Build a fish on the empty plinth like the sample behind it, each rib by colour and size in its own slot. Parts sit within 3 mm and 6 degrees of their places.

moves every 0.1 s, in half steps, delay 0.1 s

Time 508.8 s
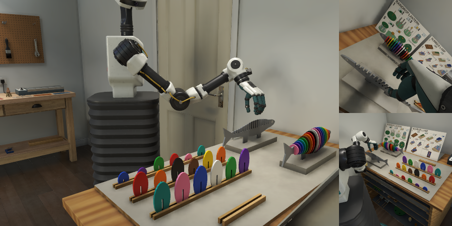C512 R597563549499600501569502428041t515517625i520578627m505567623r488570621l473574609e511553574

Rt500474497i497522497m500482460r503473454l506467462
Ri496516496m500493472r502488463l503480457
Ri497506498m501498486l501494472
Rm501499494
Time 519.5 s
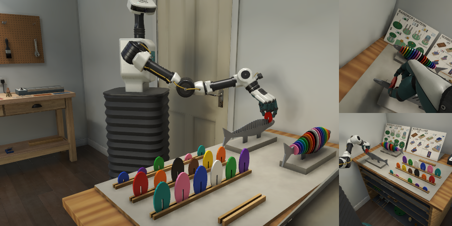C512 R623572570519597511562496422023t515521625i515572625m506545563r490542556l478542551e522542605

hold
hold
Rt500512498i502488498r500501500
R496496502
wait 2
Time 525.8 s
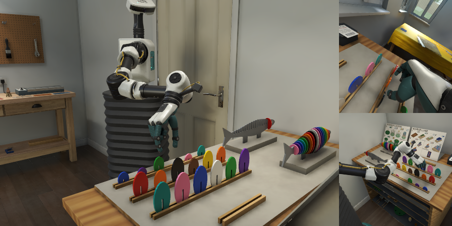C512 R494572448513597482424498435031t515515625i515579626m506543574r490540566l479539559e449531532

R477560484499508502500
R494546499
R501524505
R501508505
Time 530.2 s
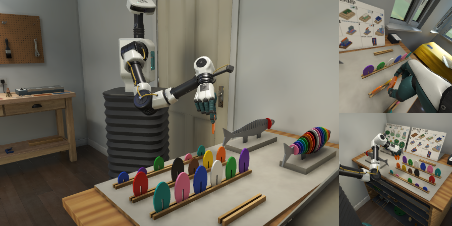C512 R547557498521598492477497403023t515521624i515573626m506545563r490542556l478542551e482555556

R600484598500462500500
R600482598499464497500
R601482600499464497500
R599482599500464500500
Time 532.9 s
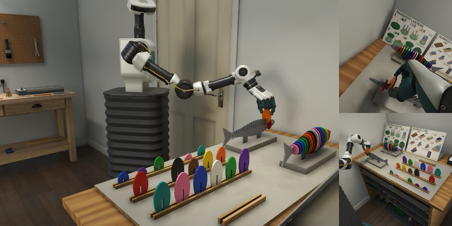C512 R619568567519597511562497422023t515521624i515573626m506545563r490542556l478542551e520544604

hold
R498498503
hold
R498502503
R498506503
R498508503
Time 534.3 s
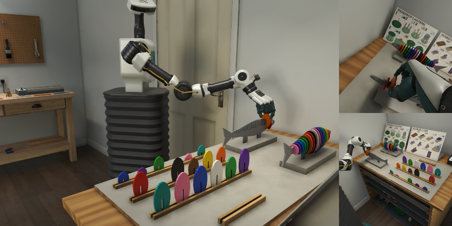C512 R619574567520597512562497422024t514520624i515572625m506545563r490543556l478542551e519546604

R498508503
R498508503498500499500
R498508503
R498508503
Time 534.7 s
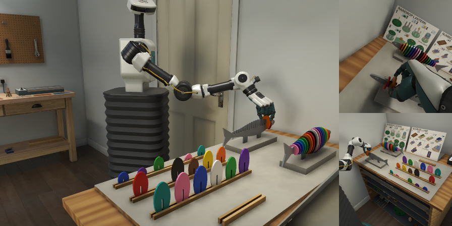C512 R619577568520597511562496422024t514520624i515572625m506545563r490543556l478542551e518547604

R498508503
R498506503
hold
hold
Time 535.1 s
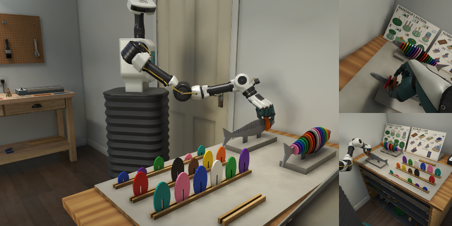C512 R619579568520597511562496422024t514520624i515572625m506545563r490543556l478542551e518547605

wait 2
Rt502509499i501491499
Rt500503500i500497500
R499494502t500499500i500501500
R499490502t500497500i500503500
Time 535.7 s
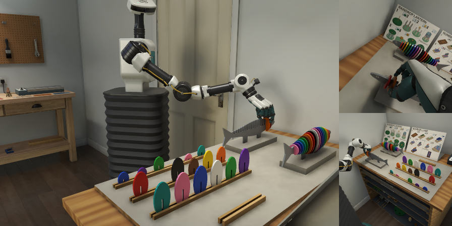C512 R619579568520597511562496422025t514519625i515573626m506545563r490543556l478542551e518547605

R498472503t500495500i500505500
R496450502t500494500i500506500m500499505r500500503l501498503
R490424494500504500500t501496500m500498507r500499504l501497504
R479410480499510502500t501499500i500502500m500499508r500498507l500498504
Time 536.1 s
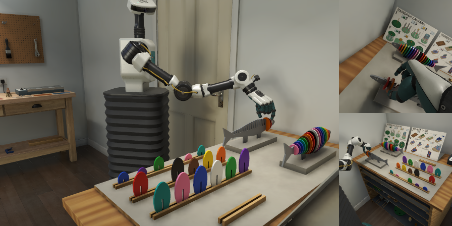C512 R618570567520597511562496421033t514513625i515579626m506544567r490542558l478540553e519545604

R458420458499522502500m500500506l501498504
R437446441501532503500t500499500i500501500m500500505r500500503
R418476420501542503500r500500502l501499503
R404496404501550503500r500500502
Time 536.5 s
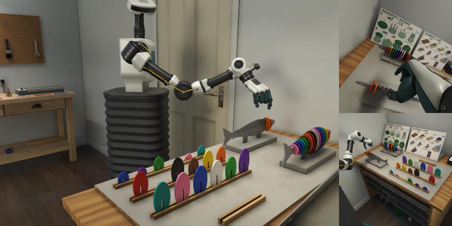C512 R607558555521598507544497410034t515513625i515580626m506543574r490541563l479538557e518547600

R398508398501554503500i500501500
R398508398501554503500r500500502l500500501
R396508397500556504500r500499501l500501501
R398508398500556504500
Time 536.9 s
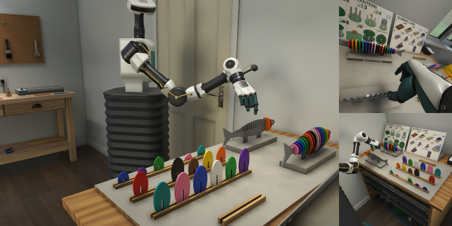C512 R586561533521598499506498400035t515513625i515581626m506543574r490541566l479538559e510553588

R401508401501554503500
R400508399501554503500
R400506399501554503500
R400506399500554504500
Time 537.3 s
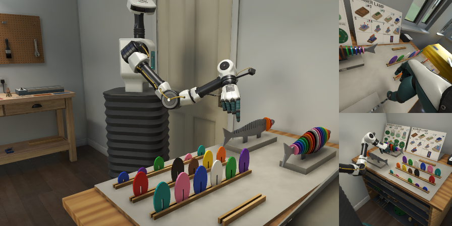C512 R565563512518598493468499405035t515512625i515581626m506543574r490540566l479539559e502554573

R401506398500554504500
R401506401501552503500
R405512405501550503500
R415520416501546503500
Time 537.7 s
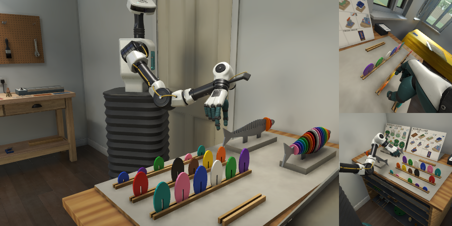C512 R545566490512599488435498424035t515512625i515581626m506543574r490540566l479539559e494549558

R435540437501534503500
R457558460499524502500
R476558481499512502500
R491542495
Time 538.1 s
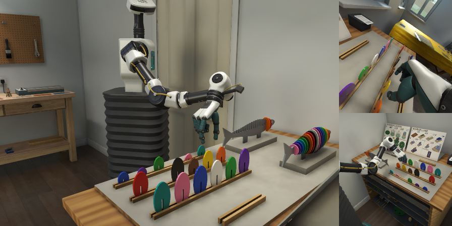C512 R535576480508599486422498437035t515512625i515581626m506543574r490540566l479539559e490547554

R498522503500500500500
hold
hold
hold
R499514502
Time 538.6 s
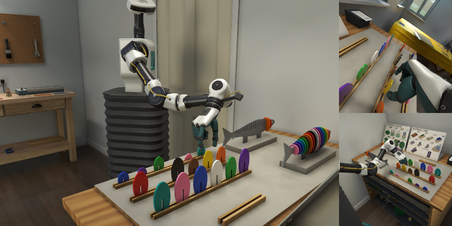C512 R535580480508599487422498437035t515512625i515581626m506543574r490540566l479539559e490548555

R499532502
R498542503
R498534503t500505500i500495500
R498526503
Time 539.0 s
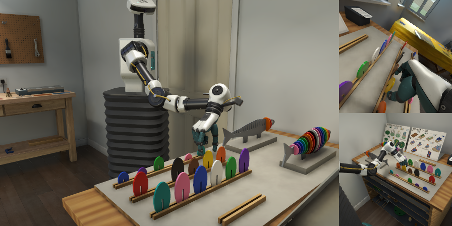C512 R535587480508599487422498437035t515513625i515581626m506543574r490540566l479539559e490550556

R498518503i500495500
R498510503t500504500i500494500
Rt500501500i500498500
Rt501505499i501494499m500500499r500500499
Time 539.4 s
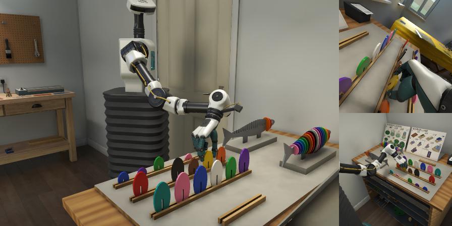C512 R535590480508599486422498437029t515516625i515576626m506543574r490540566l479539559e490550557

Rt501510498i501490498m500500497r500500497l500500497
Rt501512498i501488498l501500497
Rm500500497r500500497
Rt500512498i501488498m500500497r500500497l501501498
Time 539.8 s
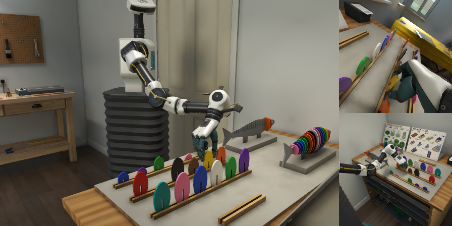C512 R535591480508599486422498437027t515517624i515575625m506543571r490540563l479539557e490550557

R499486502m500500497l501501498
R499468502m500500497r500500497l500500498
R500438504m500500497r500500497l500500498
R504410509500496500500
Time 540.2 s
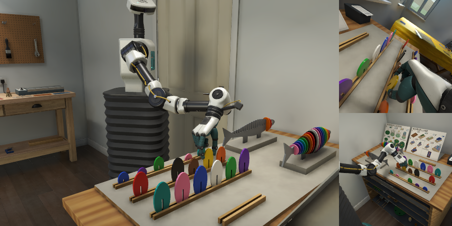C512 R535585480508599487422498437027t515518624i515575625m506544567r490540560l479540554e490549556

R516400524500488500500m500500497r500501497l500501498
R537410543500478500500
R559432568500466500500
R580450588500456500500m500501498r500501499l500501499
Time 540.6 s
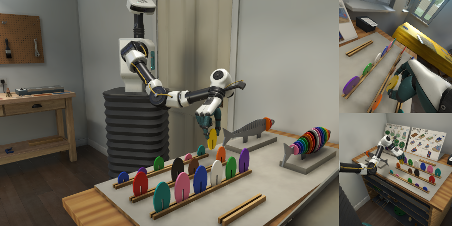C512 R542568488510599488432498426027t515518624i515575625m506544564r490541557l478541552e493549557

R590462599500450500500
R595466602498446499500
R593466601498446499500r499502499
R592466600500448500500
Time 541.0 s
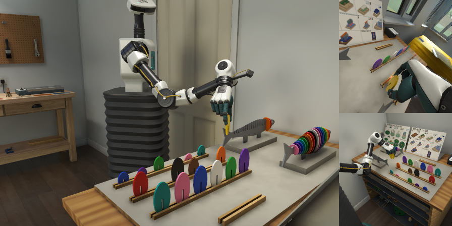C512 R562561508514599492464497407027t515518624i515575625m506545563r490542556l478542551e502552571

R592466600500448500500
R593466601500446500500
R592466603500446500500
R592466603500446500500
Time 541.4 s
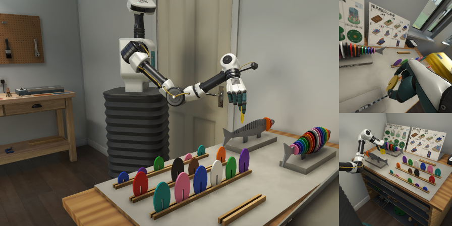C512 R581554529515599497501497400027t515518624i515575625m506545563r490543556l478542551e512549585

R595466602499446497500
R593466601499448497500
R590470599501450498500
R586478594500452500500
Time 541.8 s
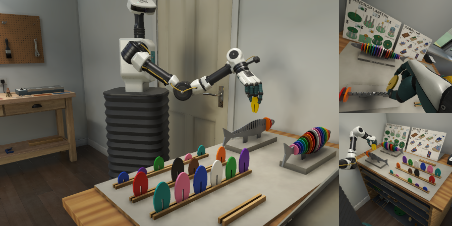C512 R601548550515599503538497407027t515518624i515575625m506545563r490543556l478542551e520543597

R576500583500456500500
R562534568501464498500
R543564549501474498500
R521582527501486498500
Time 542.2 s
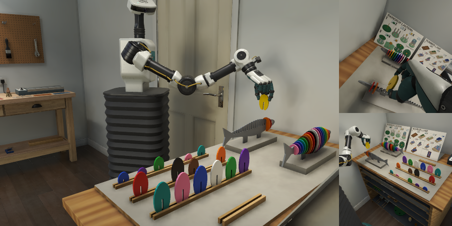C512 R615554564514599507561497420027t515518624i515575625m506545563r490543556l478542551e523539603

R507578511
R498556503
R497532501
hold
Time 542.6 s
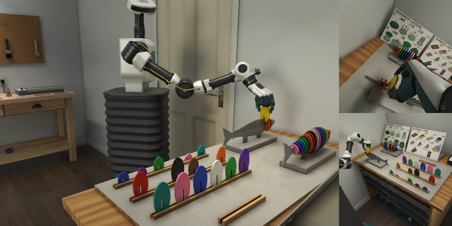C512 R616567565514599507562497422027t515518624i515575625m506545563r490543556l478542551e520544604

hold
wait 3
R499498502
R499500502
R499504502
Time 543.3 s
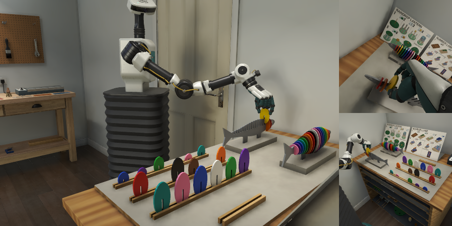C512 R616568565514599507562497422027t515518624i515575625m506545563r490543556l478542551e520544604

R498506503
R498508503
R498508503
R499508502
